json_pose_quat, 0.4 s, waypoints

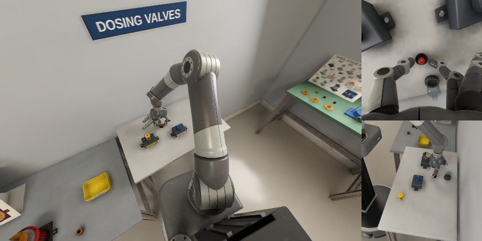R 606 55 32, 0 0 -100, 25 97 0, 34, tips 0 -30 176, 30 123 158, 0 28 178, -30 124 157. Camera 10 129 816, 57 -22 -79, -36 -93 0
{"arm": {"position": [0.606, 0.055, 0.032], "rotation": [0.000, 0.124, 0.992, 0.001], "gripper": 0.034, "thumb": [0.000, -0.030, 0.176], "index": [0.030, 0.123, 0.158], "middle": [0.000, 0.028, 0.178], "ring": [-0.030, 0.124, 0.157]}}

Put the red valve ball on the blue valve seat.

{"arm": {"gripper": 0.024, "thumb": [0.000, -0.026, 0.176], "index": [0.030, 0.124, 0.157], "middle": [0.000, 0.023, 0.178], "ring": [-0.030, 0.125, 0.157]}}
